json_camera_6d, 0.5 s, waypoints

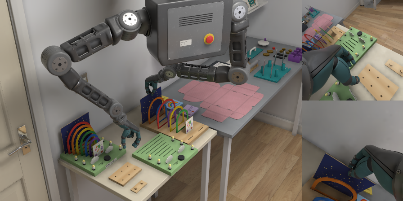R -2 -41 2209, -8 82 57, -78 -41 47, 1, tips 15 39 125, 24 55 125, 7 55 126, -10 40 66. L -101 212 1856, -13 94 32, -83 8 -56, 40, tips 15 -19 124, 24 -74 125, 6 -74 125, -10 -40 66. Base. Camera 1244, -3 -86 -50
{"right": {"position": [-0.002, -0.041, 2.209], "rotation": [-0.617, 0.408, -0.673, -0.782, -0.408, 0.470], "gripper": 0.001, "thumb": [0.015, 0.039, 0.125], "index": [0.024, 0.055, 0.125], "middle": [0.007, 0.055, 0.126], "ring": [-0.010, 0.040, 0.066]}, "left": {"position": [-0.101, 0.212, 1.856], "rotation": [0.550, 0.335, -0.765, -0.825, 0.076, -0.560], "gripper": 0.040, "thumb": [0.015, -0.019, 0.124], "index": [0.024, -0.074, 0.125], "middle": [0.006, -0.074, 0.125], "ring": [-0.010, -0.040, 0.066]}, "base": [0.000, 0.000, 0.000]}

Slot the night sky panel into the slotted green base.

{"right": {"position": [-0.031, -0.049, 2.164], "rotation": [-0.617, 0.408, -0.673, -0.782, -0.408, 0.470], "gripper": 0.000, "thumb": [0.017, 0.063, 0.115], "index": [0.022, 0.045, 0.121], "middle": [0.006, 0.042, 0.120], "ring": [-0.010, 0.040, 0.063]}, "left": {"position": [-0.102, 0.213, 1.856], "rotation": [0.550, 0.335, -0.765, -0.825, 0.076, -0.560], "gripper": 0.040, "thumb": [0.015, -0.019, 0.124], "index": [0.024, -0.074, 0.125], "middle": [0.006, -0.075, 0.125], "ring": [-0.010, -0.041, 0.065]}, "base": [0.000, 0.000, 0.000]}
